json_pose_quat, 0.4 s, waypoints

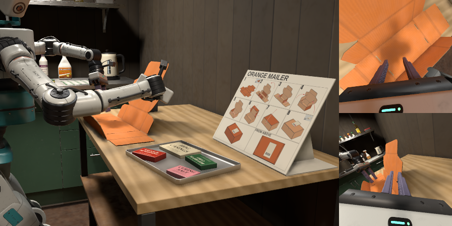R 543 -278 1002, 49 85 -18, 70 -51 -50, 16. L 469 49 890, 7 -34 -94, -62 -75 23, 54. Base. Camera -113 -1413 1169, 53 83 -19, 84 -54 0
{"right": {"position": [0.543, -0.278, 1.002], "rotation": [0.454, -0.745, -0.193, -0.450], "gripper": 0.016}, "left": {"position": [0.469, 0.049, 0.890], "rotation": [0.153, 0.931, -0.319, 0.087], "gripper": 0.054}, "base": [0.000, 0.000, 0.000]}

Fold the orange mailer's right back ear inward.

{"right": {"position": [0.550, -0.283, 0.982], "rotation": [0.431, -0.826, -0.129, -0.340], "gripper": 0.011}, "left": {"position": [0.474, 0.043, 0.880], "rotation": [0.081, 0.974, -0.185, 0.097], "gripper": 0.064}}
